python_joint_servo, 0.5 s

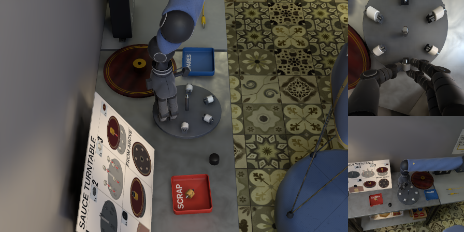R joints 119 4 -110 94 -70 27 64, 719 165 52, 0 0 -100, -44 90 0, 14, tips 0 -21 177, 15 19 178, -15 12 178. Torso joints 452. Base. Camera 556 1321 1422, 7 -64 -77, -99 -10 -1
arm.servo_j([2.073, 0.062, -1.925, 1.640, -1.213, 0.472, 1.115])
arm.gripper.move(0.014)
arm.move_thumb(0.000, -0.021, 0.177)
arm.move_index(0.015, 0.019, 0.178)
arm.move_middle(-0.015, 0.012, 0.178)
torso.move(0.452)
base.move(0.000, 0.000, 0.000)

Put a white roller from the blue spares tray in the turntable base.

arm.servo_j([2.060, 0.062, -1.928, 1.643, -1.209, 0.458, 1.119])
arm.gripper.move(0.000)
arm.move_thumb(0.000, -0.014, 0.174)
arm.move_index(0.015, 0.014, 0.177)
arm.move_middle(-0.015, 0.008, 0.176)
